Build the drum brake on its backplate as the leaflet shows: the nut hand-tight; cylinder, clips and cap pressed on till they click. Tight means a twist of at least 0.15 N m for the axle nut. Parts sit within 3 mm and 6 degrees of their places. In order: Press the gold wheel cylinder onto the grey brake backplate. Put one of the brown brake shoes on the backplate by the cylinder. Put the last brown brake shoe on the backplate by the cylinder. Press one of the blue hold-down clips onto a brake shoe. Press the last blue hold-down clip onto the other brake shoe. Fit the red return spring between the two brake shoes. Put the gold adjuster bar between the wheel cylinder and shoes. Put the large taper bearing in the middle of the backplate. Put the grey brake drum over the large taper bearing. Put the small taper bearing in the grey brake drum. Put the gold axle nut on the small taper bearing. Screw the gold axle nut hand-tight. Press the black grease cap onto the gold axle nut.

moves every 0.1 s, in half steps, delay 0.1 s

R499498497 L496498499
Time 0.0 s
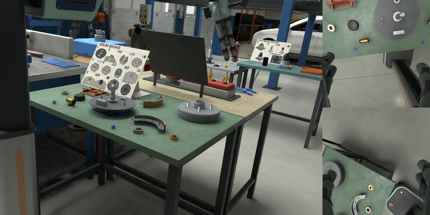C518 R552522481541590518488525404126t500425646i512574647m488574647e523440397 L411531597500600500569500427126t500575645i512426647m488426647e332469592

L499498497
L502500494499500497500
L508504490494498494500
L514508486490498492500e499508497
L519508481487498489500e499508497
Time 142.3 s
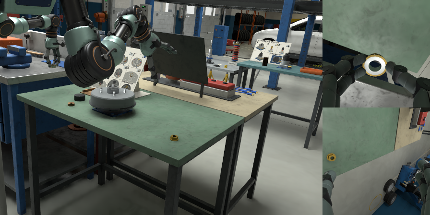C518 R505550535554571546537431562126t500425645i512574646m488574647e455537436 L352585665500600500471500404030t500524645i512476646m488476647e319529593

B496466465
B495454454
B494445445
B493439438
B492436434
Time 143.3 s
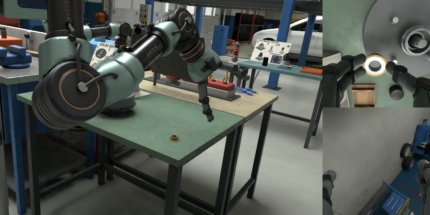C518 R546550433567571521559431542126t500425645i512574646m488574647e462537366 L457584614500600500436500424030t500524645i512476646m488476647e394529563

B496458457
R494496504 B497469468
B498482480
B499493493
hold
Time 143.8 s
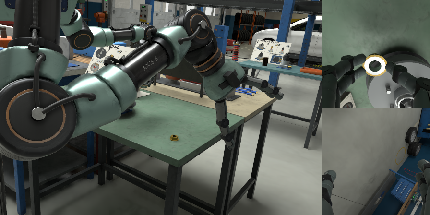C518 R551551399569571513564431535126t500425645i512574646m488574647e457537340 L484584589500600500427500432030t500524645i512476646m488476647e419529544

hold
hold
hold
hold
Li500513496
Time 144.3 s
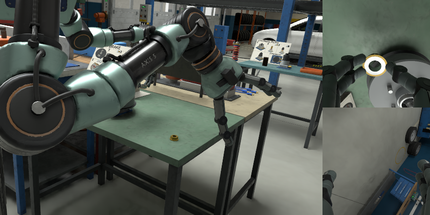C518 R550550401569571513564431535126t500425645i512574646m488574647e457537340 L484584591500600500427500432030t500524645i512476646m488476647e419529544

hold
hold
hold
L494496500500498500500
L474494501500486500500
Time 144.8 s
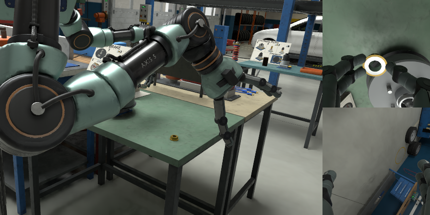C518 R550550401569571513564431535126t500425645i512574646m488574647e457537340 L483584591500600500427500432030t500524645i512476646m488476647e419529544

L449492505502472501500
L435490509502464501500
L430490511500462500500
L430490511500462500500
L433490510500464500500
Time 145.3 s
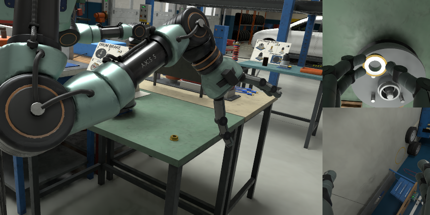C518 R550550401570571513564431535126t500425645i512574646m488574647e457537340 L469583593499600501448500415030t500524645i512476646m488476647e405527548

L435490511500464500500
L433488510501462503500
L433490510501462503500
L435492509500464500500
L453504507500474500500
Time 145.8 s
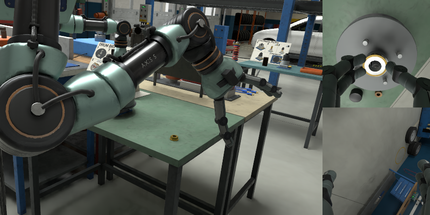C518 R550550401569571513564431535126t500425645i512574646m488574647e457537340 L454581596498600501476501403030t500524645i512476646m488476647e387516555

L473514503500486500500
L489512500500494500500
L496502499
hold
hold
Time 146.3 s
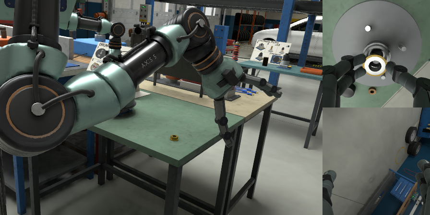C518 R550550401569571513564431535126t500425645i512574646m488574647e457537340 L447583597498600501489501401030t500524645i512476646m488476647e381511556

hold
hold
L499506496
L502516494499500502500
L501520496
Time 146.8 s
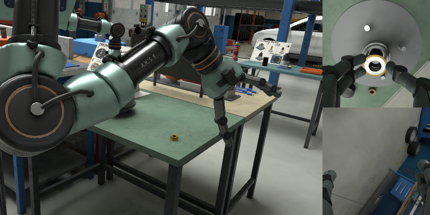C518 R550550401570571513564431535126t500425645i512574646m488574647e457537340 L447584597498600501489501401030t500524645i512476646m488476647e381512556

L499518497
L499510497t500485496
hold
hold
hold
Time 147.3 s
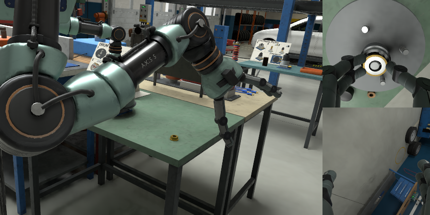C518 R550550401570571513564431535126t500425645i512574646m488574647e457537340 L447588597497600501489500401030t500524646i512476646m488477647e383516554

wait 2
L498498499t500492498i500506498m500507498
Lt500500499i500501500m500501500
Lt500501500i500498500m500498500
Lt500502500i500497500m500497500
Lt500503500i500496500m500496500
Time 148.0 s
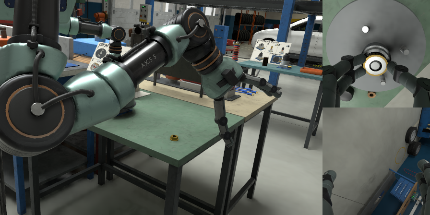C518 R550550401569571513564431535126t500425645i512574646m488574647e457537340 L447588597497600501489500401033t500526646i512476646m488476647e383516554

Lt500505500i500495500m500495500
Li500497500m500496500
Lm500498500
hold
Lt500500499
L499490497
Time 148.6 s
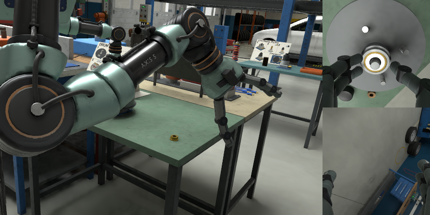C518 R550550401569571513564431535126t500425645i512574646m488574647e457537340 L447588597497600501489500401043t500531646i512471646m488470647e383516554

L499480497
L499472497
L499472497
L499480497
L499490497
